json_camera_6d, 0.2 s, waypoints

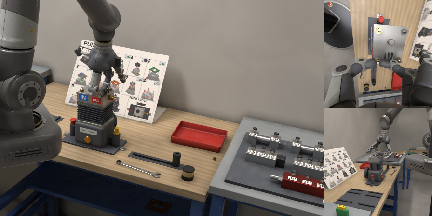R -212 -55 1610, -10 84 53, 35 -47 81, 6, tips 0 -16 158, 30 114 166, 0 13 160, -30 114 165. Base. Camera 1596, 9 -92 -39
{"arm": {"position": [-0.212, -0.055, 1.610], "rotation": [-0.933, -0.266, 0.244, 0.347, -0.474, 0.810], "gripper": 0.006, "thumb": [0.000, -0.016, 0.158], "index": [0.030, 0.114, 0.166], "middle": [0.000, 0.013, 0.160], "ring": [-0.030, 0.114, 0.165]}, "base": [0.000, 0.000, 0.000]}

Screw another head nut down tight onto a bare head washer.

{"arm": {"position": [-0.212, -0.054, 1.609], "rotation": [-0.713, -0.437, 0.549, 0.694, -0.326, 0.642], "gripper": 0.000, "thumb": [0.000, -0.012, 0.156], "index": [0.030, 0.106, 0.171], "middle": [0.000, 0.005, 0.156], "ring": [-0.030, 0.106, 0.170]}, "base": [0.000, 0.000, 0.000]}
